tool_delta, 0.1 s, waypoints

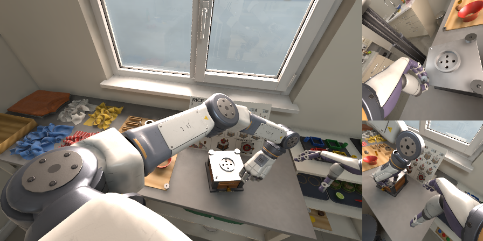R 468 530 278, -43 90 -8, -17 0 99, 96, tips 15 -12 123, 21 106 124, 4 106 125, -13 107 122, -28 104 102. L 278 624 316, 0 100 0, 81 0 59, 17, tips 16 -31 124, 24 -63 124, 6 -63 125, -10 -43 56, -22 -41 51. Base. Camera 753, 0 69 72, 100 0 0

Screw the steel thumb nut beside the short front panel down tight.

R501500500500499501500t500500500i500500500r500500500l500500500 L500499499500500499486t499482494i498508498m500508496r500501500l501500501 B500500500
